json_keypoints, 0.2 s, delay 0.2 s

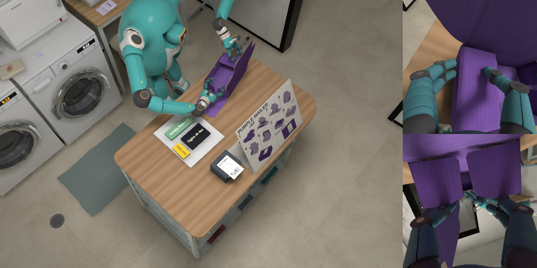R 469 -118 964, 1 99 -17, -99 3 12, 56, tips 0 -34 145, 12 39 146, -12 39 147. L 497 97 965, 67 -23 -71, -3 -96 28, 51, tips 0 35 146, 12 -32 146, -12 -34 146. Base. Camera 1010 -1207 2575, -26 41 -87, 88 47 -4
{"right": {"points": [467.9, -236.2, 984.8, 506.8, -119.2, 959.8, 431.8, -116.7, 969.2], "thumb": [0.0, -33.9, 144.9], "index": [11.5, 39.0, 146.4], "middle": [-11.5, 38.8, 146.6]}, "left": {"points": [416.6, 124.8, 1050.1, 495.7, 63.4, 975.2, 498.1, 131.1, 955.4], "thumb": [0.0, 34.8, 145.5], "index": [11.5, -32.4, 146.1], "middle": [-11.5, -33.5, 146.2]}, "base": [0.0, 0.0, 0.000]}

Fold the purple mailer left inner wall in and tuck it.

{"right": {"points": [469.5, -237.5, 977.2, 512.2, -120.9, 950.8, 430.2, -117.8, 961.8], "thumb": [0.0, -39.6, 145.0], "index": [11.5, 39.6, 146.5], "middle": [-11.5, 38.9, 146.6]}, "left": {"points": [425.6, 109.8, 1020.9, 511.3, 62.8, 942.9, 513.3, 132.6, 934.8], "thumb": [0.0, 33.9, 146.0], "index": [11.5, -32.7, 146.1], "middle": [-11.5, -33.3, 146.2]}, "base": [0.0, 0.1, 0.000]}
